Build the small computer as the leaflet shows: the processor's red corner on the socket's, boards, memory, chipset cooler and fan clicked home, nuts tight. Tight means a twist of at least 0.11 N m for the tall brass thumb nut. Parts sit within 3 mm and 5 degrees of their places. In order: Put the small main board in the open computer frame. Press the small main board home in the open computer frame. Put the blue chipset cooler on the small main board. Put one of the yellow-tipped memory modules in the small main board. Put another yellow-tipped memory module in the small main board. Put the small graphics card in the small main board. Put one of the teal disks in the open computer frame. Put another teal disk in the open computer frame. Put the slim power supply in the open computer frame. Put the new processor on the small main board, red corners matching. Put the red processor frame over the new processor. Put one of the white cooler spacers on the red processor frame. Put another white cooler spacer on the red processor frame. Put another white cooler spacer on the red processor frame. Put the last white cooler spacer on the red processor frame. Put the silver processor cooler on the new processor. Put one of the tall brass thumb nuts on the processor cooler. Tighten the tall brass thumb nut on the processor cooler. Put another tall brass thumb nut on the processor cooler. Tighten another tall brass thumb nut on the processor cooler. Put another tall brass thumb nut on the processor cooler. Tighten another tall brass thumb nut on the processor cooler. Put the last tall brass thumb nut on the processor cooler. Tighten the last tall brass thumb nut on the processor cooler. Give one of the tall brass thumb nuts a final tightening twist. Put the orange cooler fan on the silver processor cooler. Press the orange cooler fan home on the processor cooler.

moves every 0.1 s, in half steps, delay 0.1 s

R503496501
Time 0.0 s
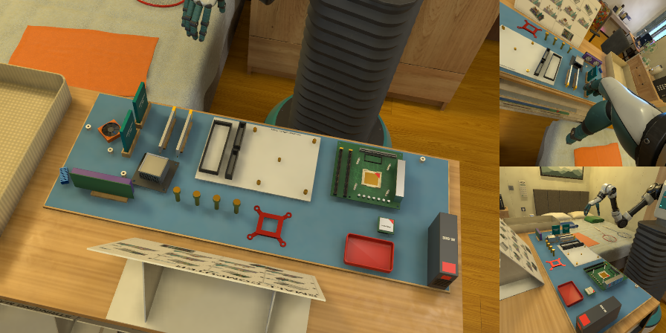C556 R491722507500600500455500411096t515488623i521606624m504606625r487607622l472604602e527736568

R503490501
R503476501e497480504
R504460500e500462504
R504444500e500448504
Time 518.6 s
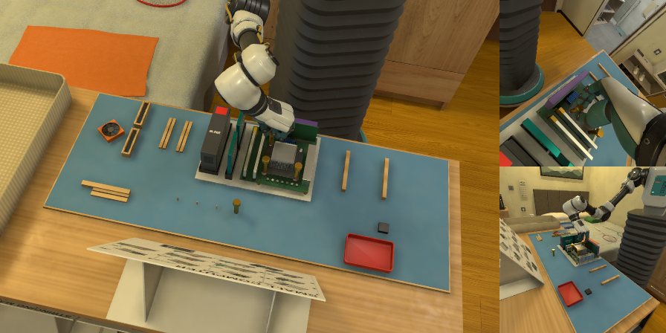C556 R530751444496600505599504510011t515534625i524560625m506559625r490542557l478541552e514716513

R501504502
R501504502
hold
R503496501t499506498m500498499
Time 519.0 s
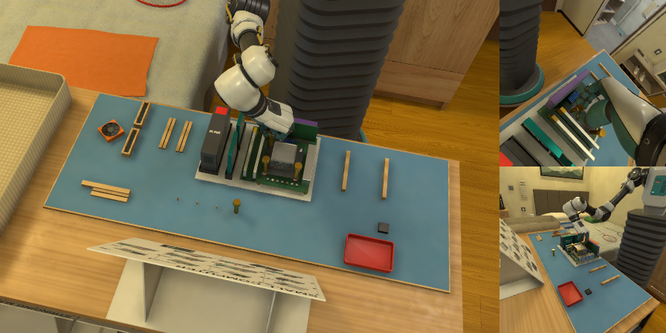C556 R530752444496600505599504510011t516534625i524560625m506559624r490542557l478541552e514716513

hold
hold
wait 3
R502496504494502496500t499508497
R500496506490504491500t499513496i499494498m500495498
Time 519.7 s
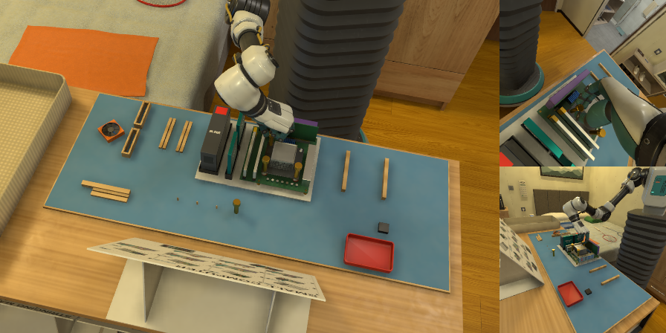C556 R530751444496600504599504510011t516533624i524560625m506559624r490542557l478541552e513716514

R500496504490506491500t500515495i499493498r499501499
R502496504496512495500m499494498l500500499
R502496504500548500500
R503498503500586500500
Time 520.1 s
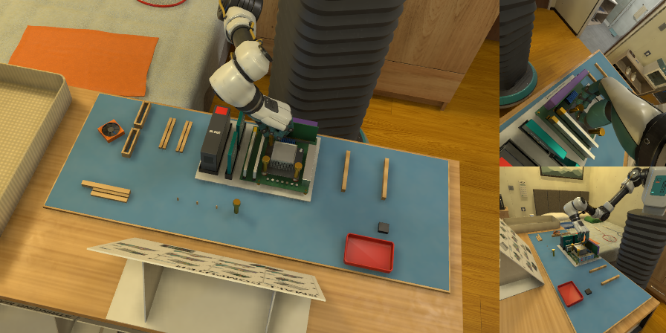C556 R530751444500600500600500501009t515534624i524559625m506558625r490543557l478542552e507718520

R503498503500608500500m500495498
R503496503498612501500
R503496501498610501500
R504498500498608501500
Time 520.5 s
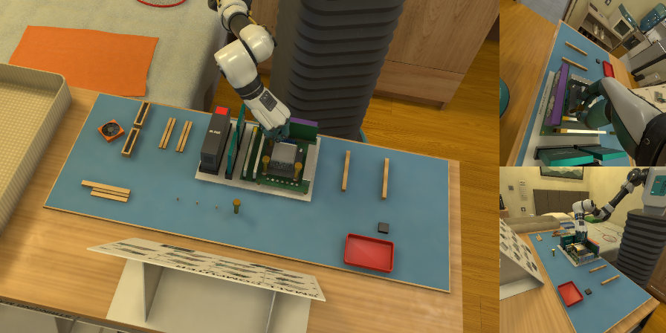C556 R530751445500600500574500433009t513535624i524559625m506558625r489543556l478541551e505724537

R504498500500606500500t504514495i498493497r500500499
R504496500500604500500
R504496498501606502500
R504496498501608502500
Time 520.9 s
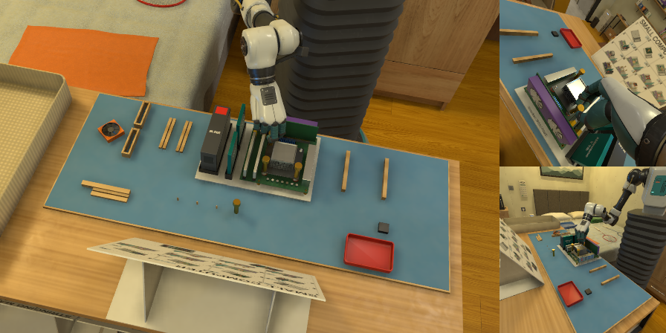C556 R530752445501600500509500400009t514535624i524559625m506558625r490543556l478541551e527732543

R504496498502610504500
R504496498502612504500
R504496498501586502500
R504496498501544502500
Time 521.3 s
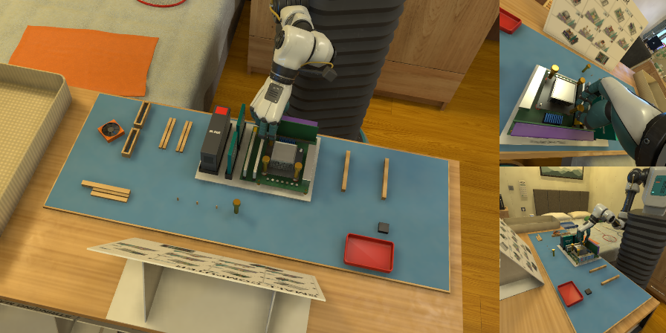C556 R530752445500600500438500422009t514535624i524559625m506558625r490543556l478541551e549732538

hold
hold
R502496499501496502500t505514496
R502494499501484502500t502507498i499497499m500498499
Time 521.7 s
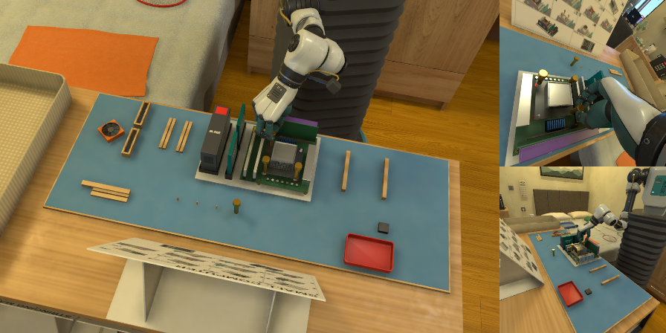C556 R530752445500600500430500429009t514534624i524559625m506558625r490543556l478541551e550732537

R502494499501466502500t500499500i500501500m500501500
R502494499502434499500t499498500i500502500m500503500
R503496501502406499500t499496500i500504500m500504500
R501496502500394500500m500503500
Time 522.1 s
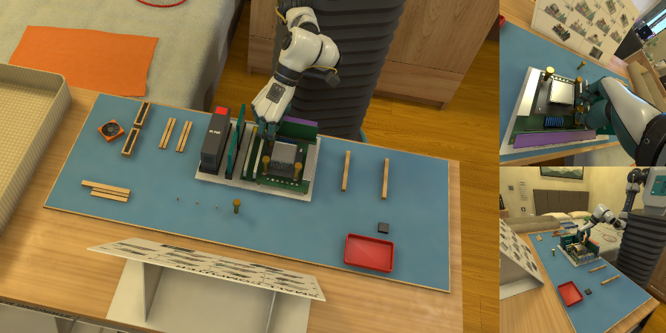C556 R530751444500600500457500410014t514532624i524561625m505560625r490543556l478541551e540733541

R501498502500392500500i500502500
R501498502500394500500t501499500i500501500m500502500r500500503l500500501
R503498503500396500500i500501500m501502500r500499504l501497503
R503498503500394500500r500498507l501498505
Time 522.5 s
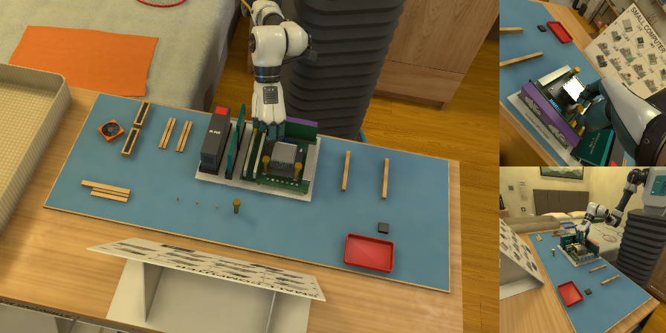C556 R530751444499600500530500404019t514529624i524563625m506563625r490542557l478541552e515729541

R503498501501390497500l501499503
R500498500501386497500r500501503l501500502
R500496500501386497500r500500502l500500502
R502496499502386499500r500500502
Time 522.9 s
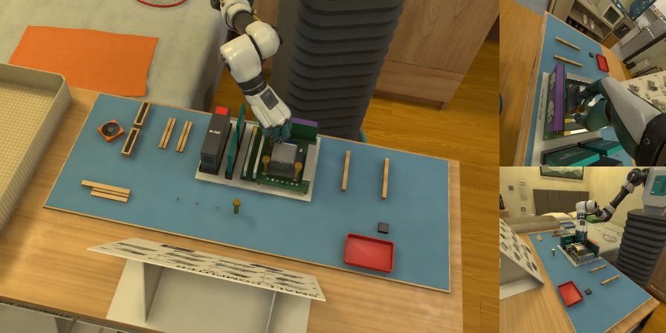C556 R530751445499600499588500453020t514529624i524564625m506564625r490541563l479539556e504720528

R502496499502386499500r500499503l500500502
R503496501501412497500t501500500r500500501
R503494503501456497500r500499501l501500502
R502496504
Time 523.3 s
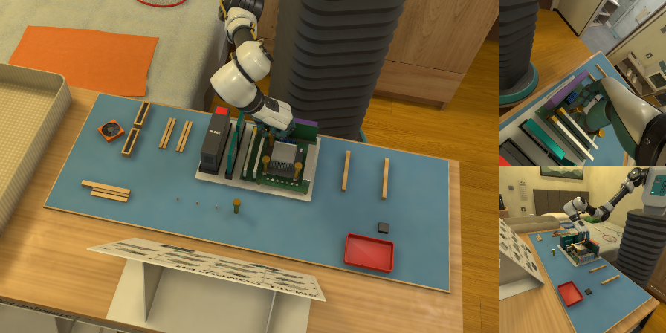C556 R530751444501600499598499518020t515529624i524564625m506564625r490541566l478539558e512716514

hold
hold
R503496501501502502500t500504500i500496500m500496500
R503498501501504502500
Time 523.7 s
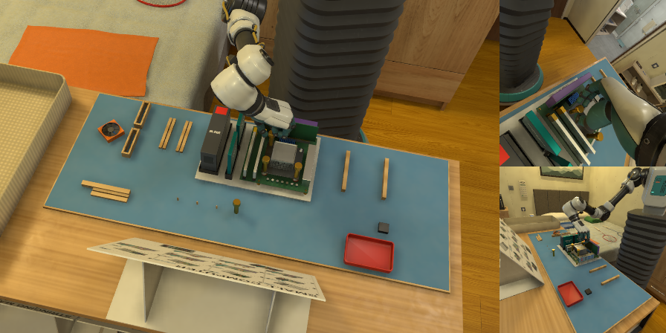C556 R530751444501600500598499520020t515529624i524564625m506564625r490540566l479539560e512716513

R503498501500506500500t500504500i500496500m500496500
Rt500499500i500496500m500496500
R502496504500504500500i500496500m500496500
R502496504500512500500i499501500m500496500
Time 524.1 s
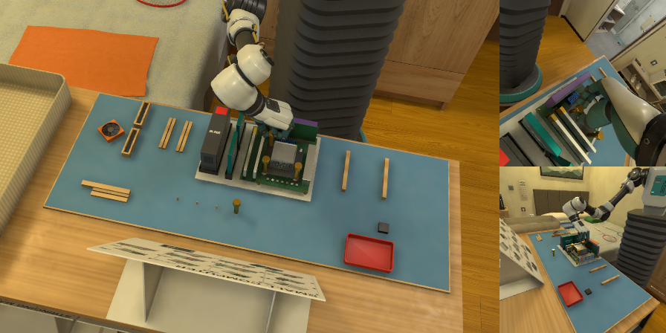C556 R530751444501600500599499517014t515531624i524560625m506559625r490540566l479539560e511716514

R501498502498544501500t500504499i499499499m500499499
R499498503499578503500t501510497i499496498m500497498r500501498l500500498
R500496504500596500500t501515496i499493498m499495497r500500497
R502496504500600500500t502515496i499492498m499493497r500500497l501500497
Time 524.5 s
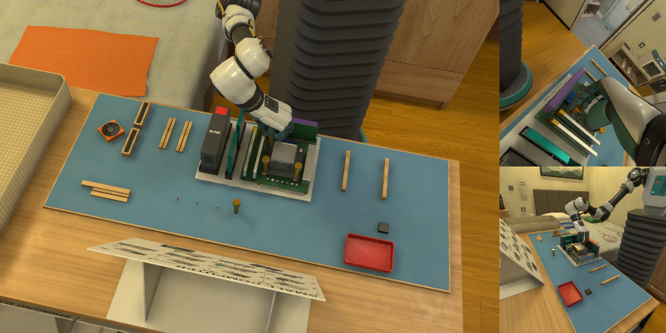C556 R530751444499600500598501479011t514533624i524559625m507558625r490540565l479539559e504719526

R503496503500600500500r500500497
R503496503498602501500t503512496r500500497l501501497
R505496502498602501500i498492497r500500497
R505496502498602501500t504512496r500500497l500500498
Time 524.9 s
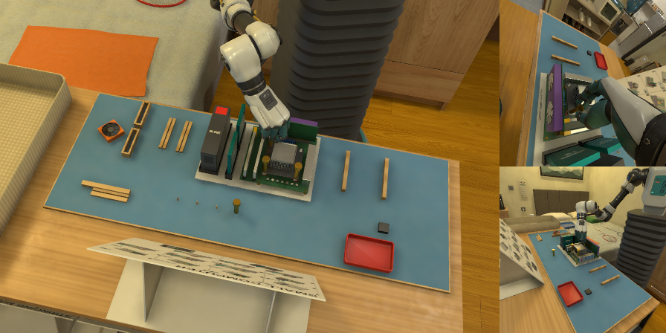C556 R530751444500600500561500421009t514534624i524559625m506557625r490540561l479540555e509726539

R505496502498600501500r500501497l500500498
R505496502500602500500
R505496502500602500500t504513496r500501498l500501498
R504496500501602502500
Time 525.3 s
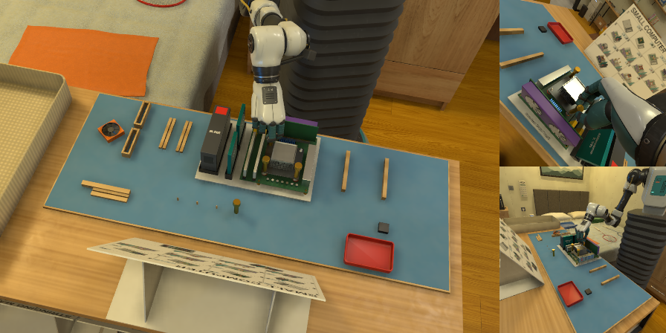C556 R530751445501600500495500400009t514534624i524558625m506557625r490541558l479540553e533733542

R504496500501602502500
R504496500501594502500r500501499l500501499
R504496500501562502500
hold
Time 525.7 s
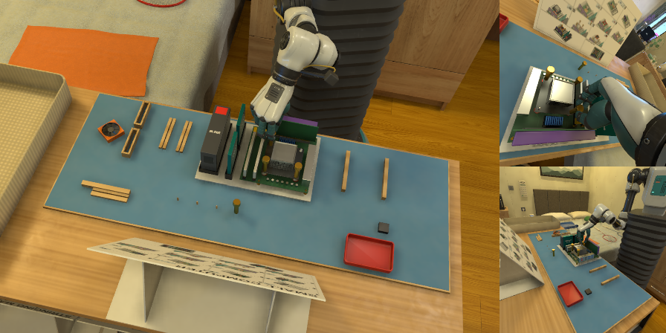C556 R530751445500600500434500425009t514534624i524558625m506557625r490542557l478541551e550732537

Rr499501499
hold
hold
R504496500500486500500t502507499i499496499m500497499
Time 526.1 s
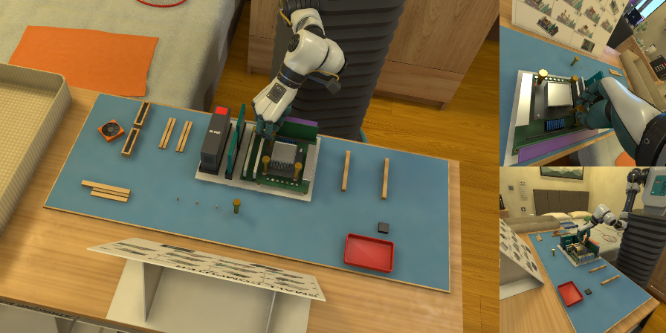C556 R530751445500600500430500429009t514534624i524558625m506557625r490542556l478542551e550732537

R504496500500466500500t500499500i500499500m500499500r501500500
R503496501500432500500t500498500i500502500m500502500
R503498501500404500500t500496500i500504500m500504500
R503496501500392500500
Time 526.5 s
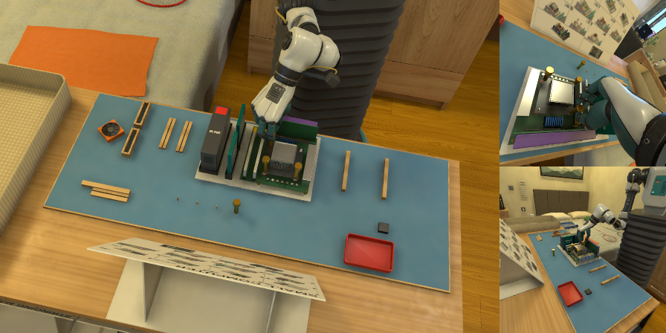C556 R530751445499600500457500410013t514532624i524560625m505558625r490542556l478542551e540733541

R503496501500396500500t500498500
R501496502499396498500t500500499i500502500m500503500r500499501l500500501
R501498502499396498500t501500500r499499504l500498504
R501496502499394498500m501503500l500499503
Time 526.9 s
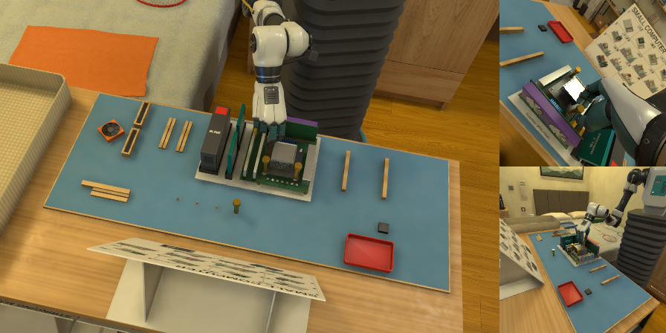C556 R530751445499600500530500405018t514530624i524564625m506562625r491542557l478542552e514729541

R502496499501392497500t501499501r500499507l501498505
R500496500501390497500r500499505l500500503
R500496500502388499500r500499505l500500503
R500496500500384500500r500500502l500500502
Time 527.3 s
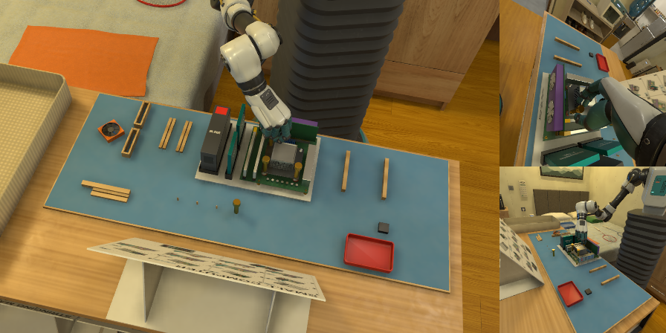C556 R530752445499600500588500452021t515529624i524564625m507565625r490540564l478540557e504720528

R502496499499386498500l501499502
R504496500501414497500r500500501l501500501
R503494501502458499500l501500501
hold
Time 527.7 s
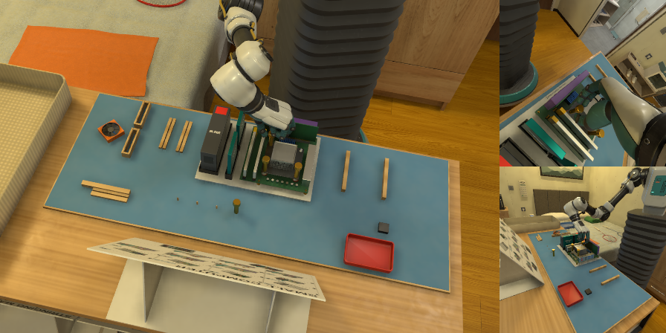C556 R530751444501600499598499518021t515529624i524564625m507565625r490540566l479539559e512716514

R500496504
hold
Rt500506500i500495500m500496500
R503498501500502500500
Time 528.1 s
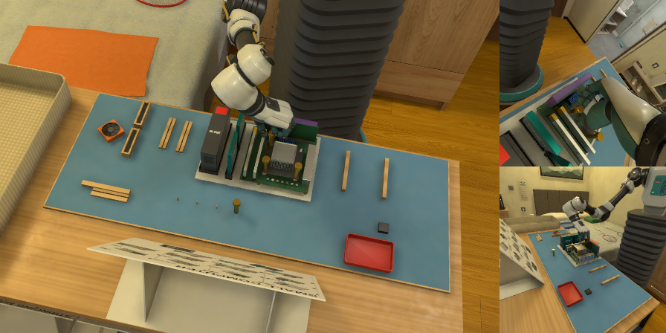C556 R530751445500600499598500520021t515529624i524564625m507565625r490540566l479539559e512716514

R503498501500504500500i500495500m500496500
R503496501500506500500t500500499i500494500m500495500
Ri500496500
R502496504500504500500i499500499m500495500
